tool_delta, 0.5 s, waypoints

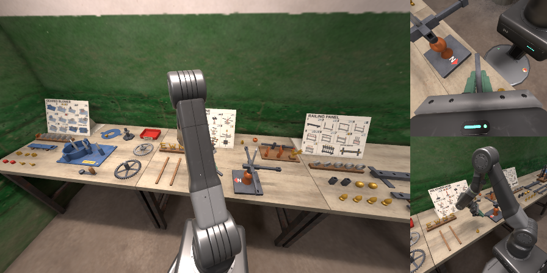R 50 605 492, 47 74 -47, -71 0 -70, 11. Base. Head 7 38. Camera 736, 0 61 79, 100 0 0

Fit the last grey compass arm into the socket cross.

R547446516547501447489 E499500
